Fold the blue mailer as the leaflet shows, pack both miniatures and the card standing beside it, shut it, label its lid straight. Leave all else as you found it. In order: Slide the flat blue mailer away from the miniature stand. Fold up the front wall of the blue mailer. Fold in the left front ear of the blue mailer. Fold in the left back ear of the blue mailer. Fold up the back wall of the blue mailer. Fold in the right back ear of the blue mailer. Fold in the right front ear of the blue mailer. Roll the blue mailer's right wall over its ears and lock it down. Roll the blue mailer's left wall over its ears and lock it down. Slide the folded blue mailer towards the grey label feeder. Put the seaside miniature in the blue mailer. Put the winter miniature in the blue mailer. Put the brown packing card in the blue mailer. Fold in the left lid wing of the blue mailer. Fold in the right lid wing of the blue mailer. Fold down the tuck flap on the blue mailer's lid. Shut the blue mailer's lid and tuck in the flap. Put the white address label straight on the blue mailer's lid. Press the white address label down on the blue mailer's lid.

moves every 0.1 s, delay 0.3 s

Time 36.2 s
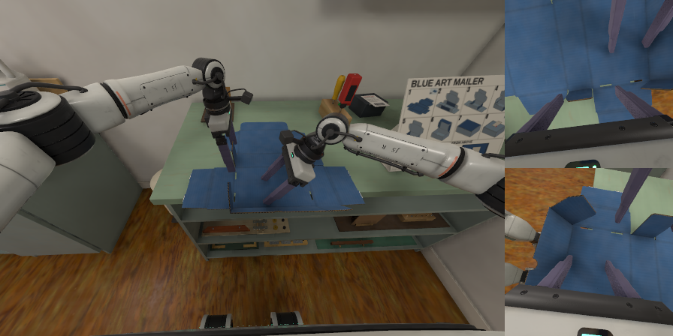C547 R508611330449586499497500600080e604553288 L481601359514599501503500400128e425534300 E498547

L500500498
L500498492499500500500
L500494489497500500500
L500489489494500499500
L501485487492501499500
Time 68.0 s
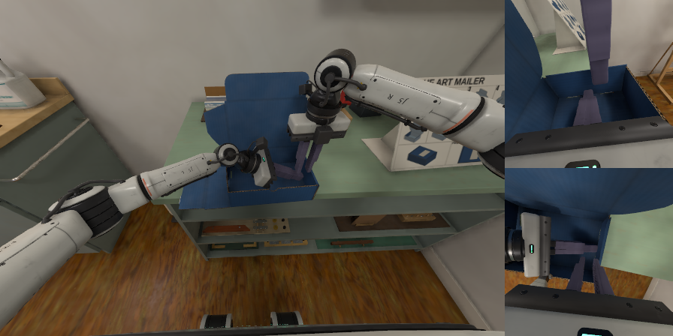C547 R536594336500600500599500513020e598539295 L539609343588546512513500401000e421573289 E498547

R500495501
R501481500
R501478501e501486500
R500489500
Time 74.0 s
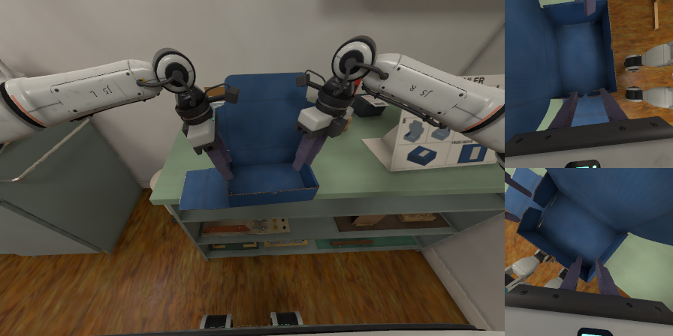C547 R533588335486599500579511560034e602538292 L478590332524597503518498402056e399530290 E498547

R483508502506472510506 L466507483492471499500
R480511502507473512500 L466512485493471498500
R477514503508474513508 L467515487493471498500
R472522503508477515500 L468518489492471499500
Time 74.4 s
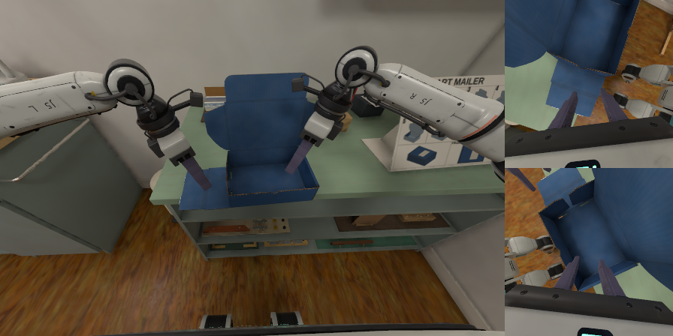C547 R526590336473596500543512589046e603542291 L462592324523597503559488420056e384531279 E498547

R468530503508481516500 L468520490492471499500
R473533502506487512500 L468521491492471499500
R481530500503493507500 L469522491492472499500
R490526500502497503500 L474525492493475499500
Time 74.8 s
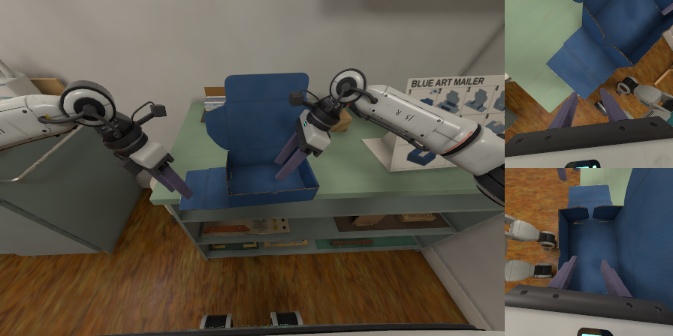C547 R516597337455589496503506600060e602551291 L447599318525597503587479456056e374534266 E498547

R496522500 L480528494495479500500
R499513500 L491530497497488500500
L500529499e502504504
L503518501
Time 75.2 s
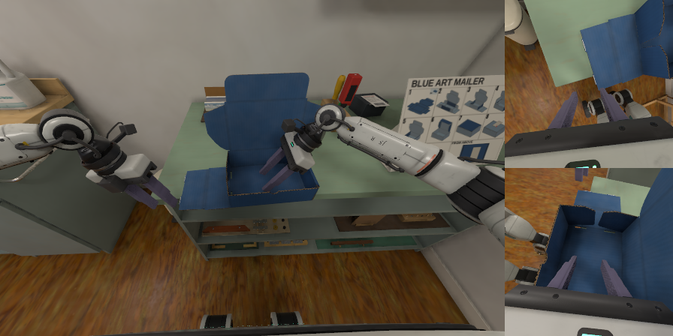C547 R507610337445583494489500599060e599560290 L434609314526596502597474499056e368537255 E498547

L501505502
hold
hold
hold
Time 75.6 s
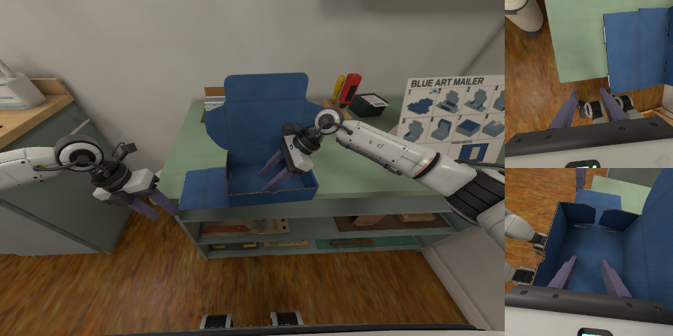C547 R506611338444582494489500599060e599561290 L432620313526597502596474510056e367539255 E498547

hold
hold
L499500502
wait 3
L505496501
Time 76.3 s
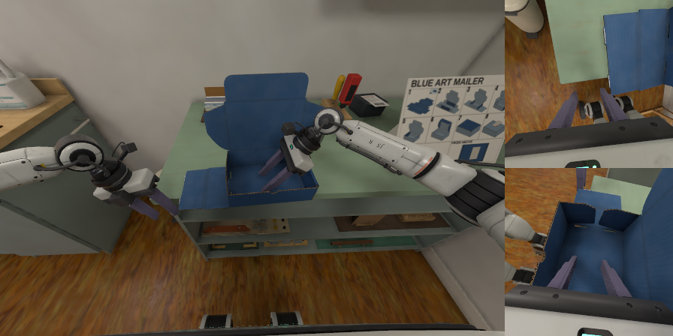C547 R506611338444582494489500599060e599561290 L432619313526597503596474510056e367539255 E498547

L510490502
L509484502
L506479501
L508473501
L512470502
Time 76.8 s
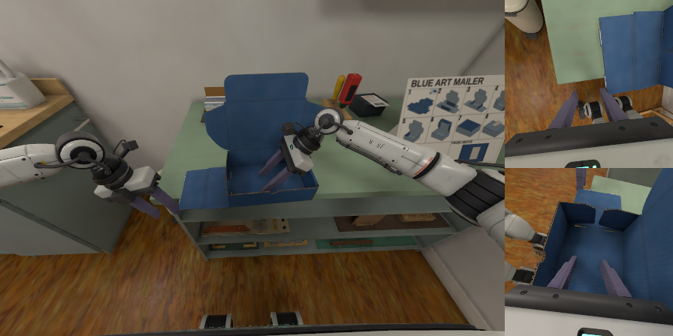C547 R506611338444582494489500599060e599561290 L434617314526597503596474510056e368539256 E498547

L518468503
L522467503
L526469504
L529472504
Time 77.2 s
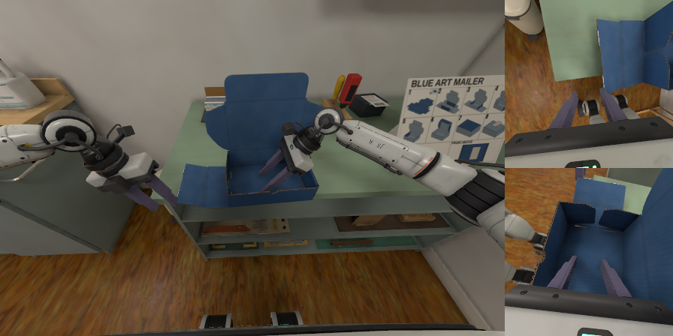C547 R506611338444582494489500599060e599561290 L437606314525597502596474510054e368536257 E498547

L532475504
L534478505e519484524
L537482505e521485525
L538487506
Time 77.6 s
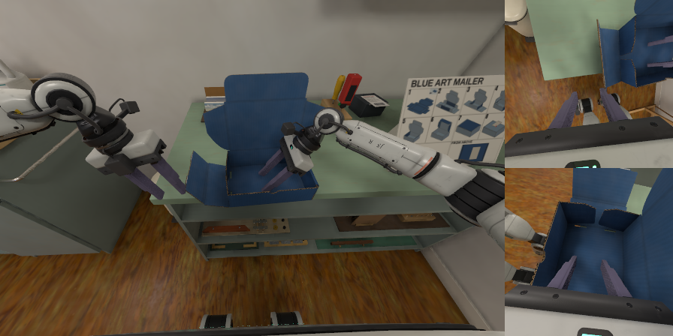C547 R506611338444582494489500599060e599561290 L447592315526597502596474510055e373531265 E498547

L539493508500499501500
L538497509500500503500
L534501509500500507500
L529505508499500511500
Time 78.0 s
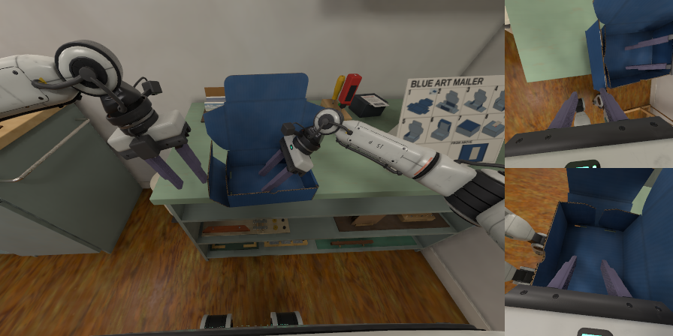C547 R506611338444582494489500599060e599561290 L463583316526597502596474510055e382526276 E498547

L523510508499500514500
L519515508499500515500
L514523505499499510500
L510529504500499504500
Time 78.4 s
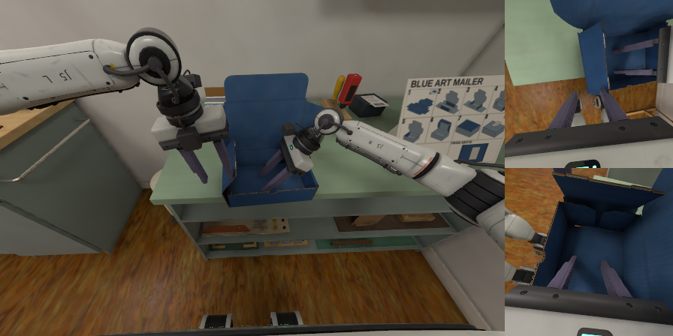C547 R506611338444582494489500599060e599561290 L478583320515599501598485510056e399522289 E498547

L504530504500500503500
L501529505500500504500
L500529507500500505500
L498527506500500506486
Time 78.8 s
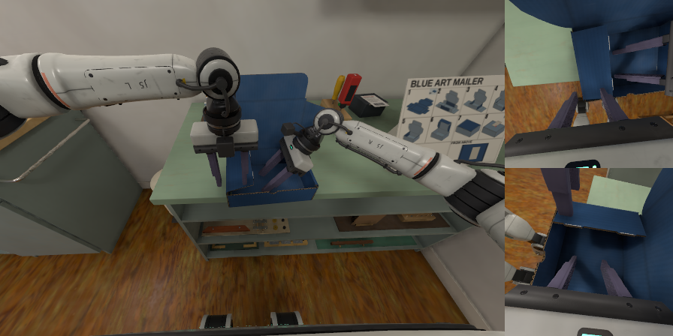C547 R506611338444582494489500599060e598561290 L485592322500600500599500510056e414522296 E498547

L496518504500500504500
L493508502500500502470
L491502500
L492500500500500501490
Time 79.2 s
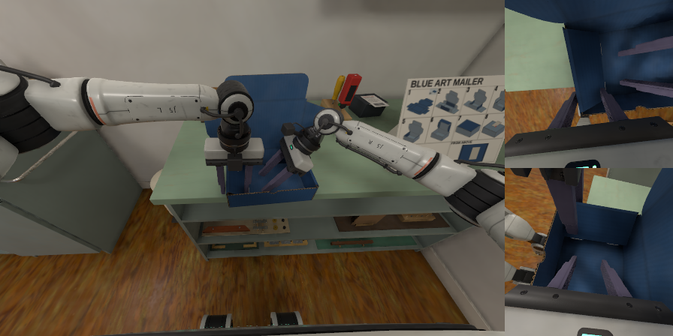C547 R506611338444582494489500599060e599561290 L485604324492600499599508510056e420527299 E498547

L495501500499500501490
L495501500499500501490
L495501500500500501490
L496501500500500501470
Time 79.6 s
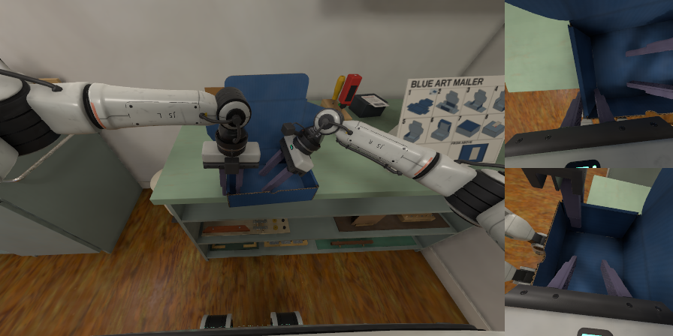C547 R506611338444582494489500599060e599561290 L482605324490600499599510510027e419527298 E498547

hold
L496501500499500501500
L497502500500500499500
L499502500500500498500
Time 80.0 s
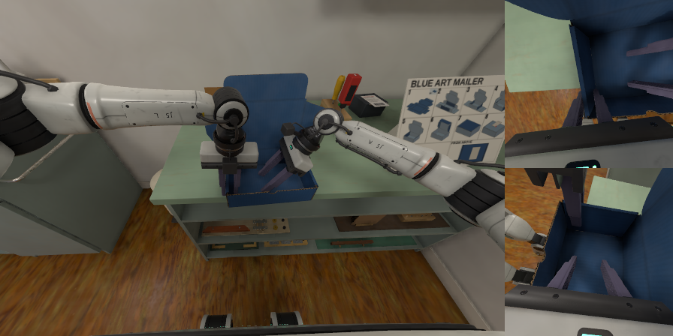C547 R506611338443582494489500599060e598561290 L481605324491600499599509510022e417527298 E498547

L501501501500500496500
L501501501500501496500e493497497
Le498498499
hold
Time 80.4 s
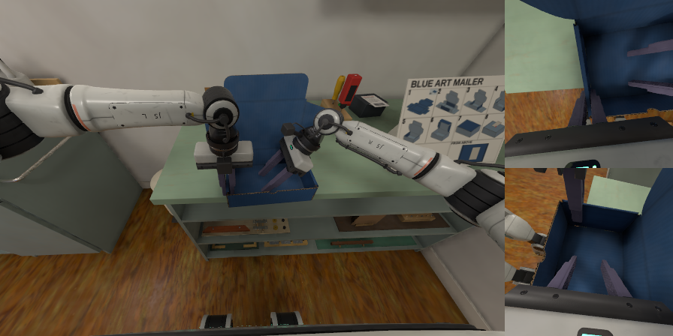C547 R506611338443582494489500599060e599561290 L480605324497600500599503511010e413528297 E498547

hold
hold
R499498500
R496488500500500500460
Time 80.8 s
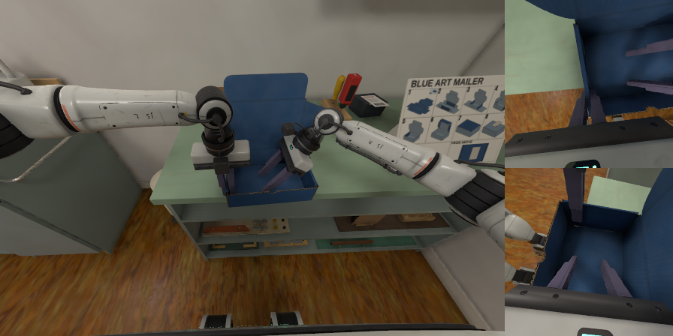C547 R506611338443582494489500599060e599561290 L480605324500600500599500510009e411528296 E498547

R488482502499500509460 L500501500
R482486504498500517460
R477495504498501520460
R472500501498501520469
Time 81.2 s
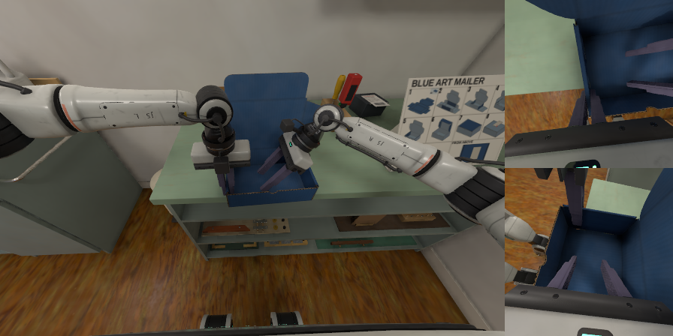C547 R504607337442581494489500599060e598560290 L481605323500600500600499510009e411528296 E498547

R470505499499500518500
R471508498499500516500
R475508498499501511500
R481507498500501507500
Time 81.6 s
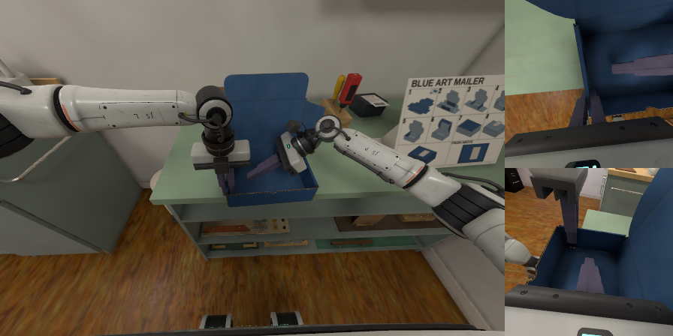C547 R493606338421561491489500599000e597568288 L480605323500600500600499510009e411528296 E498547

R485505498
R489505499500500501500
R494506500
R498508500
